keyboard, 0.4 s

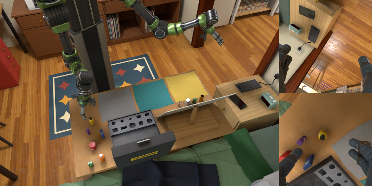R -354 1060 735, 0 100 0, 29 0 96, 91, tips 0 -55 146, 12 53 147, -12 53 147. L 505 974 1276, 48 88 -4, -54 33 77, 126, tips 0 75 145, 12 -74 147, -12 -74 147. Base. Camera 1198, -3 77 63, 100 4 0

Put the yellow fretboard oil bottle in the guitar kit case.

R> a1 f14 s2 e3 x10 thumb 0 5 0 index 0 -6 0 middle 0 -6 0
